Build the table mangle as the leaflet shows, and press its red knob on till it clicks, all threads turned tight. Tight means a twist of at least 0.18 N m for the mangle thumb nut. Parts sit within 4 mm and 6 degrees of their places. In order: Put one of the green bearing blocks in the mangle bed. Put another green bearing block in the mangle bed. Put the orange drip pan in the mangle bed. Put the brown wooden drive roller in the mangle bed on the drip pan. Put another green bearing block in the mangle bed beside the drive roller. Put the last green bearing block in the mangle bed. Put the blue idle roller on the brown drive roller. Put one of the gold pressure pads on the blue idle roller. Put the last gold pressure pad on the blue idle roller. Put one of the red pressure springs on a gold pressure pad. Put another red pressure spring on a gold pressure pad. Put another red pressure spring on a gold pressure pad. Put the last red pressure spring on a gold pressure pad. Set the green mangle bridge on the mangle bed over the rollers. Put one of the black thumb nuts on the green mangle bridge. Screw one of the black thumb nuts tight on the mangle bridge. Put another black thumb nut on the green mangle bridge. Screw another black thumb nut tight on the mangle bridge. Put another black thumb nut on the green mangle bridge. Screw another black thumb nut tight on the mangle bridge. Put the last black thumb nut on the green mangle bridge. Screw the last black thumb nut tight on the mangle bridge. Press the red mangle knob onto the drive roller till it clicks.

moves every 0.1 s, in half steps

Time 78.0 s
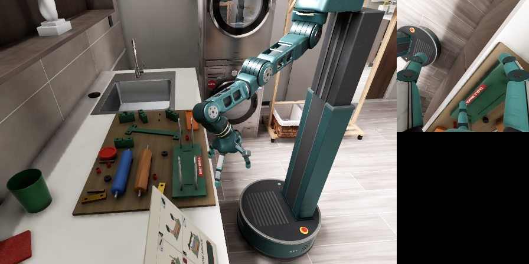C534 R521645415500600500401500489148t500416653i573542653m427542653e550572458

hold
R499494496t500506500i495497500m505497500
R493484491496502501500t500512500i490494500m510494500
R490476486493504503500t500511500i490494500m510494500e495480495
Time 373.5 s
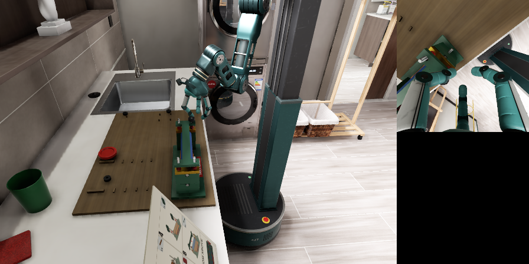C534 R497620470499600499592501539036t500477651i524514653m475514653e542607517

R508502498t500496501
R507502492t500495501
R508500486
R509498477
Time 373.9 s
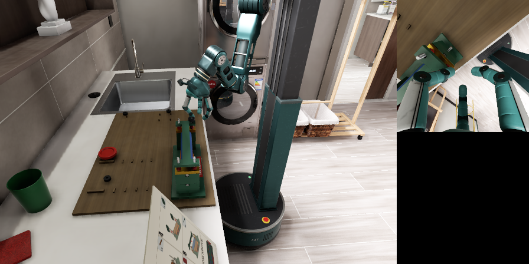C534 R498620469499600500592501539039t500474652i524514653m475514653e543607516

R510500468t500498501
R506500459t500495502
R501500456t500492503
R495500457500498500500t500487504
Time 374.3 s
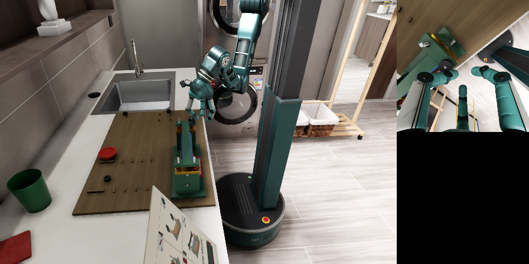C534 R501620463499600499592501539034t500480650i524514653m475514653e543606513

R487504467t500485504
R485504479t500485504
R486502492t500492502
R488498500t500502500
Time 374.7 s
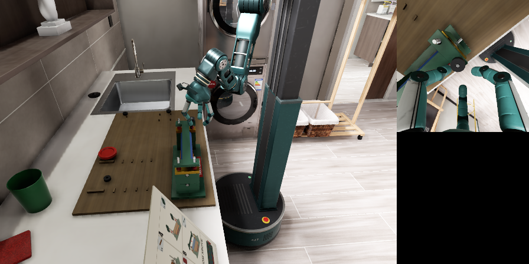C534 R498621459500600500592500539045t500465654i524514653m475514653e541604510

R492498505t500506499
R493498508
R493500512t500503499
R490500520t500503499
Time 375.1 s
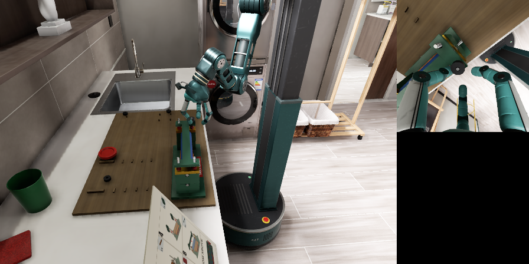C534 R496620460499600499592501540042t500469653i524514653m475514653e540604510

R491500530
R493500538t500504498
R500500542t500507498
R507500539t500510497
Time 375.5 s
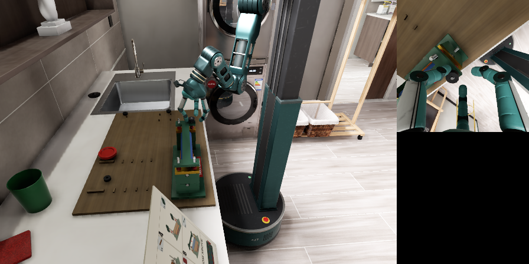C534 R494620466499600499592501540045t500465654i524514653m475514653e541605514

R510500530t500512497
R513500517t500511497
R511500509
R508502502t500498501
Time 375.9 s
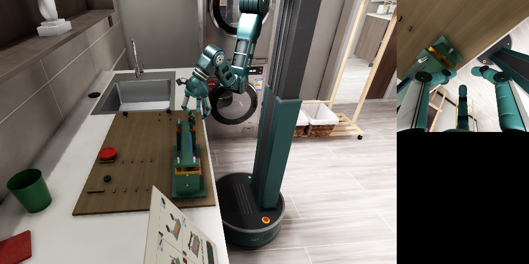C534 R496620470499600500592501539037t500477651i524514653m475514653e542607516

R507502500t500495502
R509500494
R511500486
R511500478t500499500
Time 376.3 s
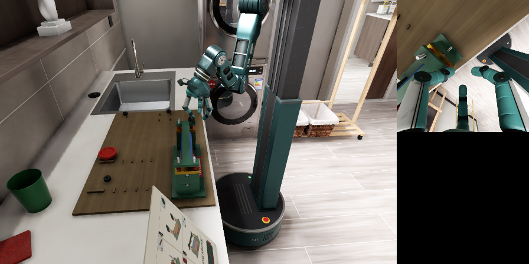C534 R498621469500600500592500539039t500474652i524514653m475514653e543607516

R510500468
R505498461t500496501
R501500456t500492502
R494502459t500488504
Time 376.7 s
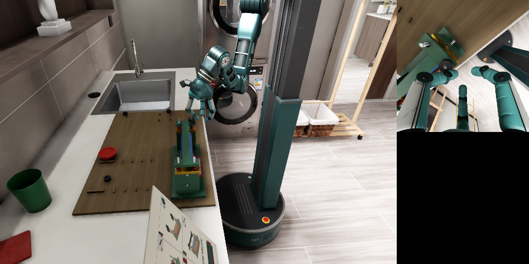C534 R500620463499600500592501539035t500480649i524514653m475514653e543606513

R487504467t500486504
R485502479t500486504
R486502492t500491502
Rt500502500
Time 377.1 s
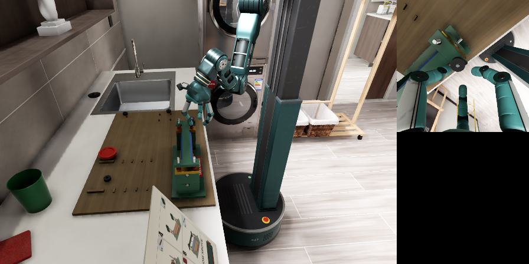C534 R498621459500600500592500539044t500465654i524514653m475514653e541604510

R500498500t500505499
Rt500505499
Rt500503499
R499500497
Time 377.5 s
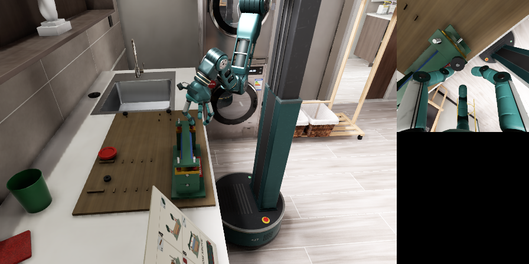C534 R498620458499600500592501539040t500471653i524514653m475514653e541604510

hold
R497500501
R495500501
R491500506
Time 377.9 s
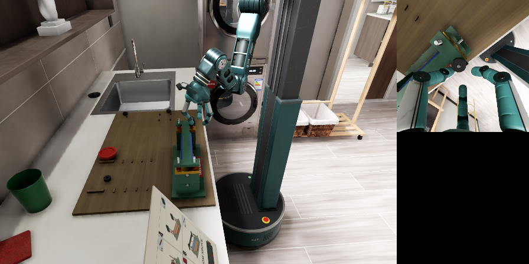C534 R497620459500600500592501539040t500472652i524514653m475514653e541604509

R490500513
R491500518
R492500525
R494500534
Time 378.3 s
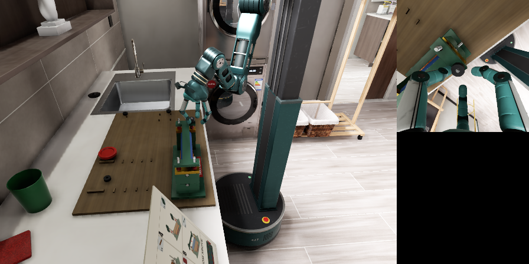C534 R495620461499600499592501540043t500467654i524514653m475514653e540605511

R497500540t500504499
R501502540t500508498
R506502536t500511498
R512500526t500512497
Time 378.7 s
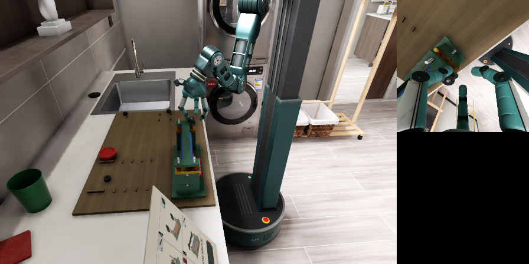C534 R494620469499600499592501539041t500471653i524514653m475514653e541606515

R514500515t500509498
R510502506t500501500
R507502500t500497501
R508500495t500496501
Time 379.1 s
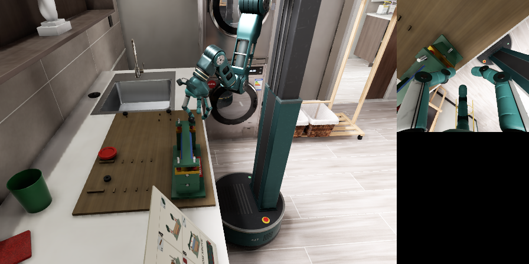C534 R497621470499600500592501539039t500474652i524514653m475514653e543607517

R509500489
R510500483
R509500473
R508500463t500497501
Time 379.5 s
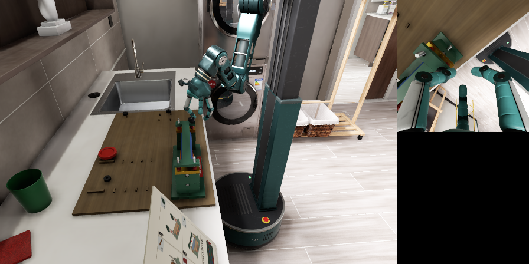C534 R499621468500600500592500539036t500478651i524514653m475514653e543606515

R503498457
R498500457t500489503
R491504464t500486504
R486504473t500485504
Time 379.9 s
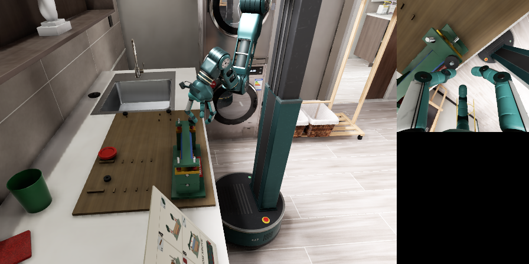C534 R500620460499600500592501540039t500473652i524514653m475514653e542605511

R485502486t500488503
R489500495t500498500
R492498502t500505499
R492498505t500506499
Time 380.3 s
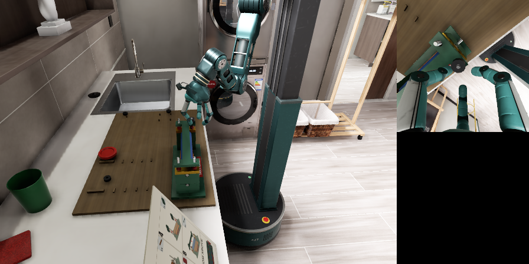C534 R497620459500600500592500539042t500469653i524514653m475514653e541604510

R492498509
R491500515
R492500525
R494500534t500502499
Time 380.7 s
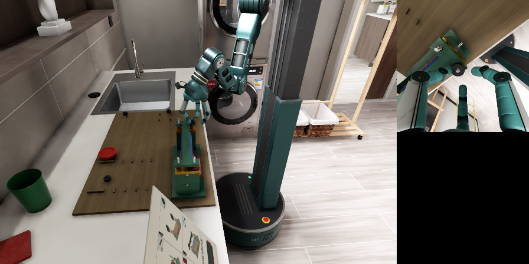C534 R495620461499600499592501540044t500467654i524514653m475514653e540605511

R497502540t500505499
R501502540t500508498
R507502535t500511497
R513500524t500512497
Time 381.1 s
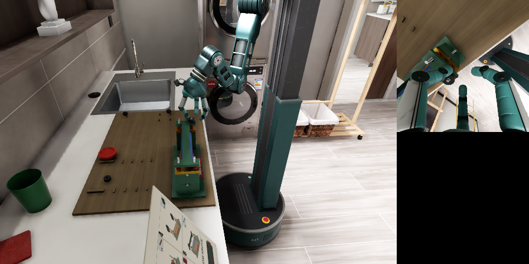C534 R495620469499600499592501539041t500470653i524514653m475514653e541606515

R514500515t500510497
R510500506t500503499
R507502500t500497501
R508502495t500495502
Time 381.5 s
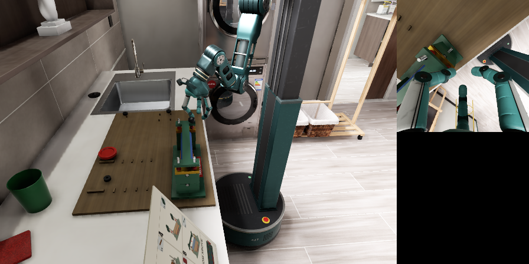C534 R497620469499600500592501539038t500475652i524514653m475514653e543607517

R508500491
R510500483
R509500473t500498500
R507500465
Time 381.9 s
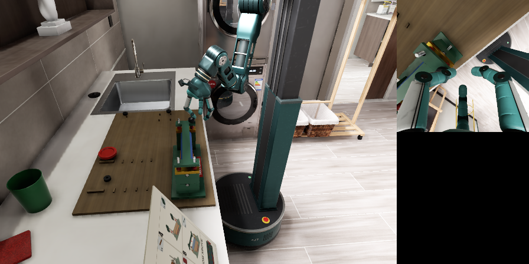C534 R499621468500600500592500539036t500478650i524514653m475514653e543606515

R503498457t500494502
R498500457t500490503
R491502464t500487504
R488502474t500485505
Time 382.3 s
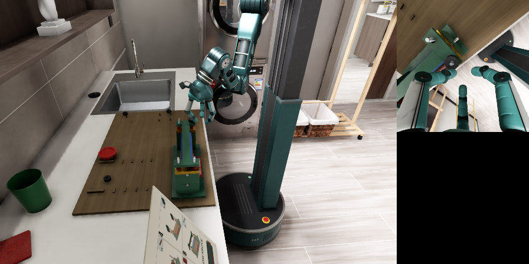C534 R500620460499600500592501539039t500474652i524514653m475514653e542605511

R485502486t500487504
R481500493t500498501
R473498498t500505499
R467500504t500506498
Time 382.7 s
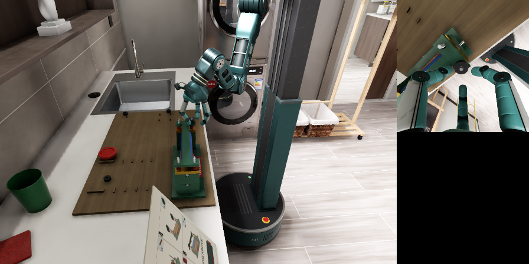C534 R495620459500600500592501539042t500469653i524514653m475514653e540604509

R465504516
R473504518500488500500
R487502511500464500500
R497498505499462502500
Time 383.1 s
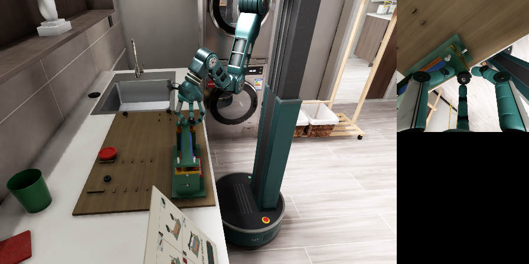C534 R490621461500600500585500553040t500472652i524514653m475514653e537604511

R502498501499478502500
R501500498
hold
hold
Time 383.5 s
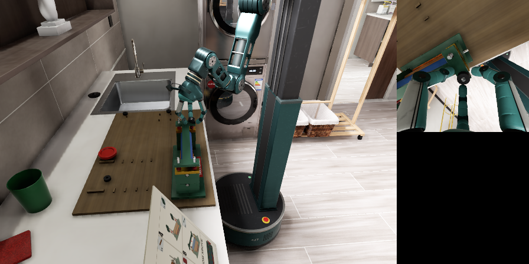C534 R490621461499600500581501558040t500472652i524514653m475514653e537604512

hold
hold
R501500503
hold
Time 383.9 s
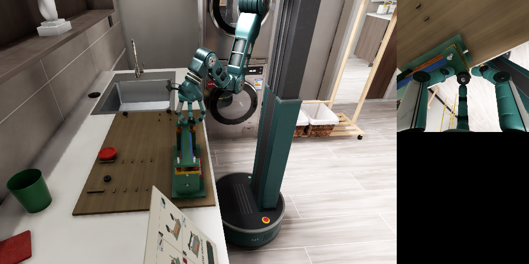C534 R490621461499600499582501558040t500472652i524514653m475514653e537604512

hold
hold
Rt500504500i496497500m505497500
hold
Rt500504500i496497500m505497500
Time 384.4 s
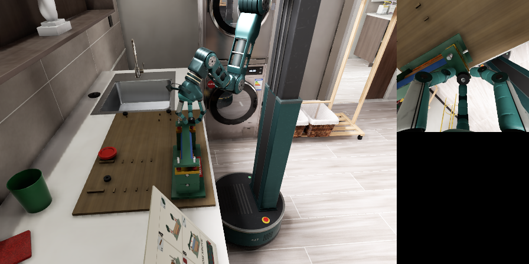C534 R490621461499600499582501558032t500475652i521512653m479512653e538604512

Rt500504501i495497500m505497500
Rt500504501m505497500
Rt500505500i495497500m501499500
Rt500506500i495497500
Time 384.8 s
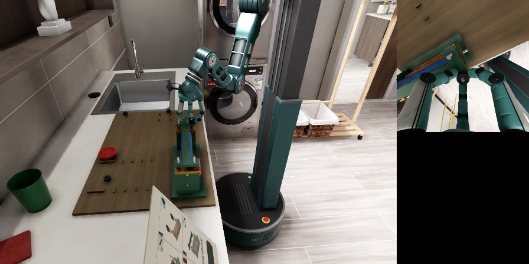C534 R490621461499600499581501558024t500481653i517510653m481511654e537604512

Rt500506500i500500499m500500499
Rt500510495i487492492m516491492
Rt500519488i474485482m529483481
Rt500527482i466480473m538478471
Rt500524485i469483477m532482477
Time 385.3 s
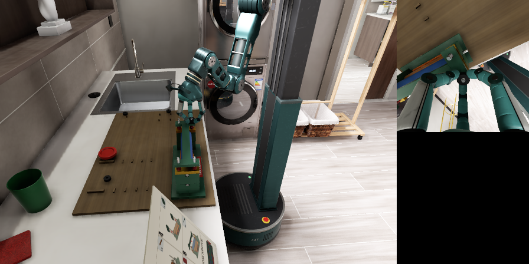C534 R490621461499600499582501558018t500484651i515509651m483510652e537604512

R500498500t500517490i476487484m526485484
Rt500517491i476487485m526486485
Rm526485484
hold
R500498500500518500500
R500498500500548500500
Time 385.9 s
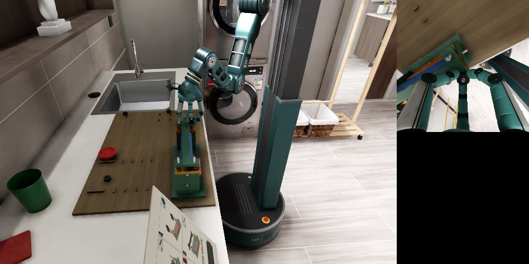C534 R490621461500600500587500550019t500483652i515509652m483510652e537604512

R500498500500570500500
R501498498500578500500
R501498498500580500500i475487485m526486484
R501498498500580500500t500520489i472485481m529484481
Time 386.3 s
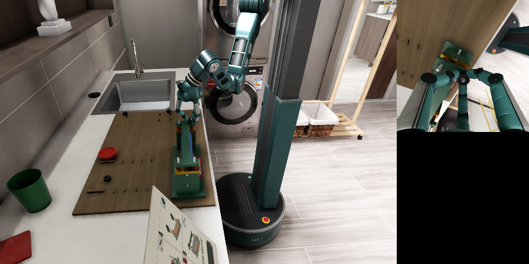C534 R490621462500600499600500495019t500484651i515509652m483510652e537602507

R499498497500562500500t500523487i469484478m532482478
R499498497500532500500t500525484i467482474m535481474
Ri467482474m535481474
Ri467482474m535481474
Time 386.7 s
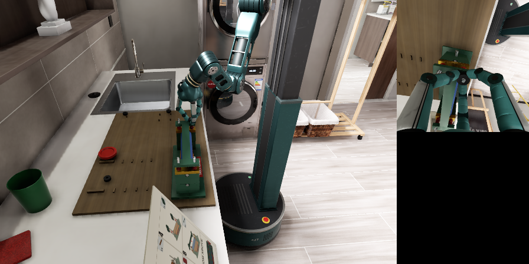C534 R490621462500600500597500474018t500484651i515509652m483510652e536601503

Rt500524485i467482474m535481474
Rt500513494i481490490m519489490
Rt500500501i499500500m501500500
Rt500499500i501500500m499500500
Rt500499499i501500499m499501499
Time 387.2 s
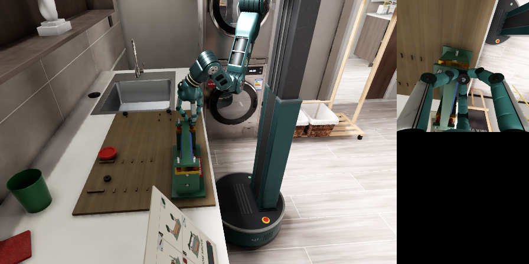C534 R490621462500600500597500474023t500482652i517510653m482511653e536601503

Rt500499499i501500499m499501499
Rt500498499i501501499m498501499
Rt500497499i502501499m497502500
Rt500498500m498501501
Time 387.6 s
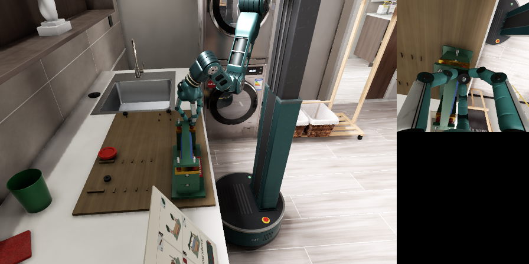C534 R490621461500600499597500474028t500479651i520511652m479512652e536601503

hold
Ri501500500
R500500500500482500500t500498501i501501501
R500500500502452501500t500497501
R501500503502430501500
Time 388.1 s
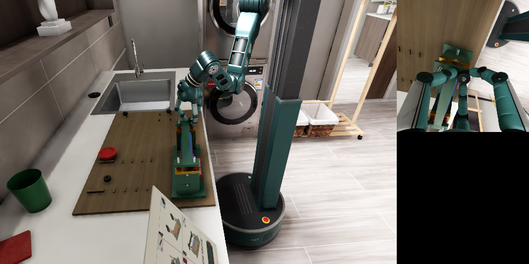C534 R490621461500600500599500490031t500477652i521512652m479512653e537601505

R501500503500422500500
R502500501500420500500
R500500500499420502500
R498500499497440501500
